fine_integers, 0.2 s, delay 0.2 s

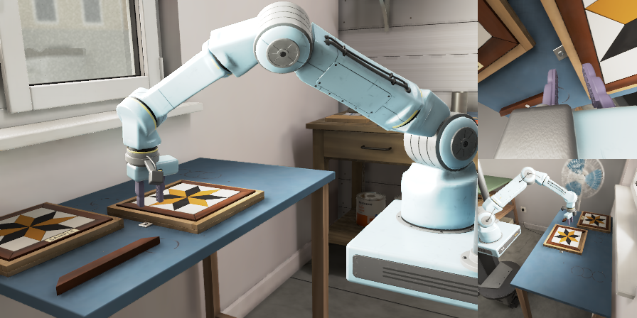R 594 328 843, 14 -4 -99, -29 -96 -1, 35. Camera -136 1040 1146, 54 -81 -22, -84 -55 -4
59437,32754,84315,30830,-4637,2217,3542

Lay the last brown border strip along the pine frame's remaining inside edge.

58166,37196,84267,29734,-9156,1637,3542
